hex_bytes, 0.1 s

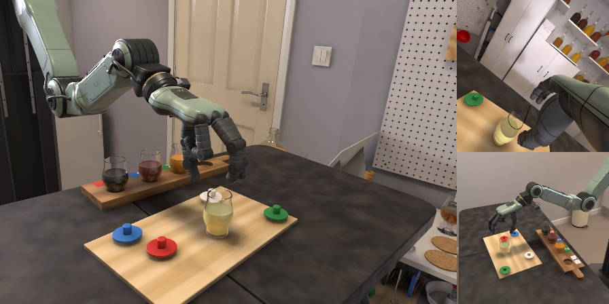R -10 224 541, 26 94 -22, 72 -34 -61, 81, tips 20 6 149, 31 106 150, 9 106 150, -13 48 79. Camera 1293, 2 32 95, 100 -7 0

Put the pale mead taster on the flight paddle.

8038038038008008004BD800800800800800800800800800800800800
